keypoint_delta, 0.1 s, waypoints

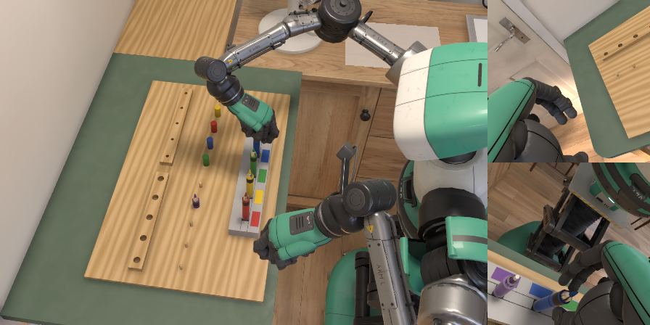R 30 1004 840, -1 100 -1, 96 0 -29, 25, tips 15 27 124, 24 67 126, 6 67 125, -10 40 64, -22 39 58. L 75 841 443, 1 100 1, 100 -1 -1, 42, tips 15 -18 124, 23 -75 125, 6 -75 125, -10 -40 66, -21 -39 59. Base. Camera 1121, 0 80 60, 100 0 0

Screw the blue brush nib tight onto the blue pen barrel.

R500500497495500480506500526t499500500i500500499m500500500r500500501l500500501 L500501500t500501500i500500500m500500500r500500500l500500500 B500500500
